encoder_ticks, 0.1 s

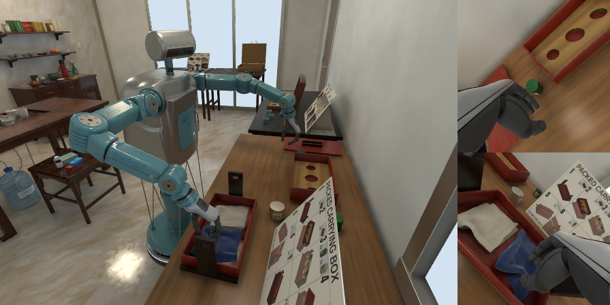R joints 20 95 -37 99 89 -35 4, 423 -521 79, -14 -1 -99, 99 8 -14, 32, tips 15 23 124, 21 71 125, 4 70 125. L joints 98 19 -109 48 95 -64 33, 638 197 97, -41 -2 -91, -91 -4 41, 26, tips 15 -26 124, 21 -68 125, 4 -68 125. Torso joints 278. Base. Camera 661 -1033 664, -25 85 -47, 96 27 -3
2272,3125,1630,3174,3055,1652,2090,32,15,23,124,21,71,125,4,70,125,3159,2261,811,2591,3130,1315,2420,26,15,-26,124,21,-68,125,4,-68,125,278,0,0,2048

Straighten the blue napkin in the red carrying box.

2269,3120,1627,3172,3046,1658,2094,32,15,22,125,21,71,125,4,70,125,3159,2261,811,2591,3130,1315,2420,26,15,-27,124,21,-68,125,4,-68,125,278,0,0,2048
